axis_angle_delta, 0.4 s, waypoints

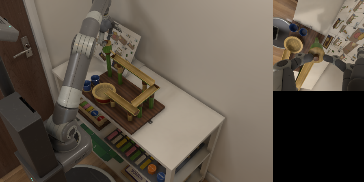R 616 321 305, 5 2 -100, 92 39 6, 28, tips 0 -28 158, 30 122 159, 0 24 160, -30 121 160. Base. Camera -287 -853 1371, 49 50 -71, 71 -70 0

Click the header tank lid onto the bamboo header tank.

position: 0.0 0.0 0.2; gripper: 2.9; thumb: 0.0 0.0 0.0; index: 0.0 0.4 -0.3; middle: 0.0 0.0 0.0; ring: 0.0 0.2 -0.2
base: 0.0 0.0 0.0
